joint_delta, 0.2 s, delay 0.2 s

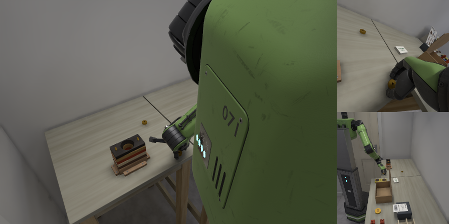R joints -50 36 105 -80 142, 49 -438 14, 0 0 -100, -49 -87 0, 35, tips 15 23 124, 24 73 125, 6 73 125, -10 40 66. Torso joints 908. Base. Camera 191 117 686, -14 -77 -62, -98 20 -2

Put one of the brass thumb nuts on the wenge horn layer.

R502498495504498484t500511498i500492500m500492500r500500498 B500500500
